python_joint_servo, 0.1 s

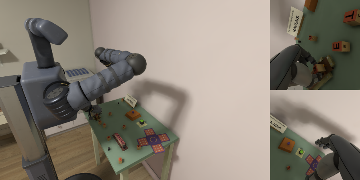R joints 111 11 -88 112 -105 95 -79, 437 57 417, 0 0 -100, 100 0 0, 96, tips 15 -12 123, 21 106 124, 4 106 125, -13 107 122, -28 104 102. L joints -11 42 -45 125 -27 -85 47, 328 272 31, 1 50 -87, -100 1 0, 9, tips 15 -30 124, 16 -63 125, 7 -45 63, -10 -43 56, -22 -42 51. Torso joints 798. Base. Camera 42 -777 795, 49 75 -44, 84 -54 2
right.servo_j([1.943, 0.185, -1.539, 1.956, -1.828, 1.653, -1.386])
right.gripper.move(0.096)
right.move_thumb(0.015, -0.012, 0.123)
right.move_index(0.021, 0.106, 0.124)
right.move_middle(0.004, 0.106, 0.125)
right.move_ring(-0.013, 0.107, 0.122)
right.move_little(-0.028, 0.104, 0.102)
left.servo_j([-0.184, 0.739, -0.781, 2.186, -0.463, -1.489, 0.826])
left.gripper.move(0.009)
left.move_thumb(0.015, -0.030, 0.124)
left.move_index(0.016, -0.063, 0.125)
left.move_middle(0.007, -0.045, 0.063)
left.move_ring(-0.010, -0.043, 0.056)
left.move_little(-0.022, -0.042, 0.051)
torso.move(0.798)
base.move(0.000, 0.000, 0.000)

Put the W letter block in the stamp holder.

right.servo_j([1.943, 0.185, -1.539, 1.955, -1.828, 1.653, -1.387])
left.servo_j([-0.184, 0.739, -0.781, 2.183, -0.462, -1.487, 0.827])
left.gripper.move(0.012)
left.move_thumb(0.015, -0.027, 0.124)
left.move_index(0.015, -0.066, 0.125)
left.move_little(-0.021, -0.041, 0.051)
